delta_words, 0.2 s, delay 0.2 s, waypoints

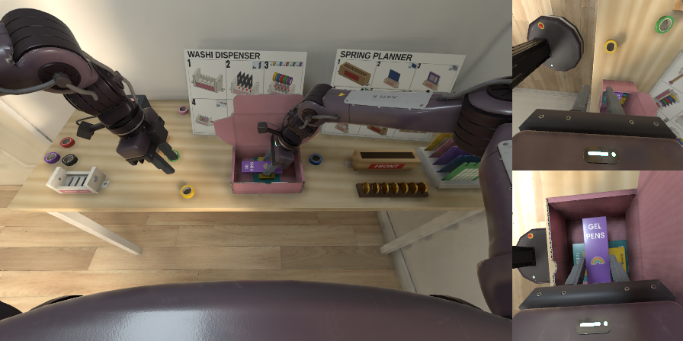R 37 580 409, -41 91 -1, -2 0 100, 44. L -206 413 299, 26 97 0, -2 1 100, 30. Base. Head 0 56. Camera 639, 0 83 56, 100 0 0

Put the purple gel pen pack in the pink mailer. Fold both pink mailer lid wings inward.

R down 11 away 1 tipaway 0 open 16 L right 0 tipaway 0 B500500500 E501500
